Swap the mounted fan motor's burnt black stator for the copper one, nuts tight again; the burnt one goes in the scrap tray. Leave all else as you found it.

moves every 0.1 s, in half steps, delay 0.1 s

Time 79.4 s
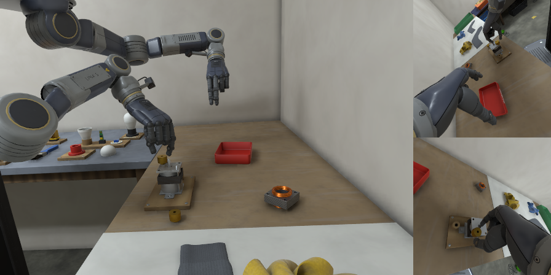C515 R466552418500600500587500451021t515522625i516572626m506543574r490541566l478539559e419519358 L503527488500600500502500600096t515512623i524395624m506394625r490460566l479461560e433481504

R497516500
hold
hold
R497498498t500506500i500495500
Rt500507500i500494500
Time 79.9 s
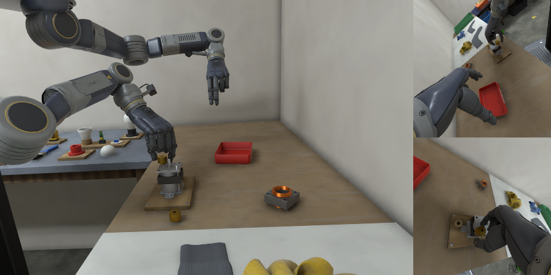C515 R466555418500600500587500451020t515523625i516571626m506543574r490541566l478539559e419519358 L503527488500600500502500600096t515512623i524395624m506394625r490460566l479461560e433481504

Ri500494500
Rt500506500i500494500
Rt500505499i500498499
Rt500505499
Ri500492498
Rt501512496i502484496m500500498r500500498l501500498
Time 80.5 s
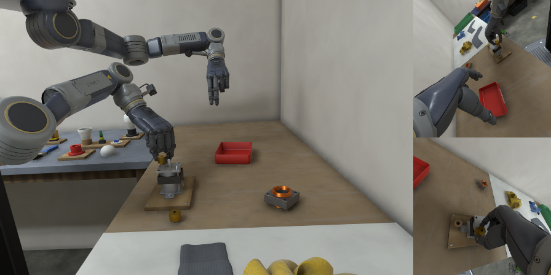C515 R466555418500600500587500451009t515531625i515566626m506543574r490541566l478539559e419519358 L503527488500600500502500600096t515512623i524395624m506394625r490460566l479461560e433481504

Rt501519494i503477493m500500497r500500497
Rt502521493i504476492m500500497l501500497
Rm500500497r500500497
Rm500500497r500500497l501500498
Rm500500497l500500498
Rm500500497r500500497l500500498
